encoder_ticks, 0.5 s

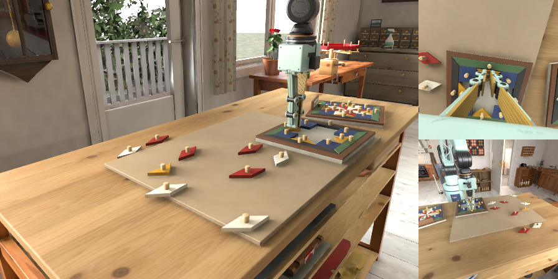R joints -18 32 123 1 24 18, 619 190 888, 0 0 -100, -1 -100 0, 11. Torso joints 84. Camera 152 1123 1198, 63 -70 -35, -75 -67 -2
1846,2417,3452,2055,2324,2247,11,84

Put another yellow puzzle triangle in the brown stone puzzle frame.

1847,2420,3450,2055,2322,2247,0,84
